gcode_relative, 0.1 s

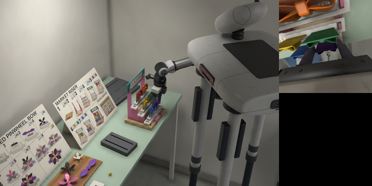R 597 215 888, 7 8 -99, 75 -67 0, 64. Base. Camera -1135 778 2113, 81 -22 -54, -26 -97 0

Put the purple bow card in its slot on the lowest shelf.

G91 G1 X-1.6 Y-1.9 Z11.2 A-0.1 B-0.2 C0.0 S63.8
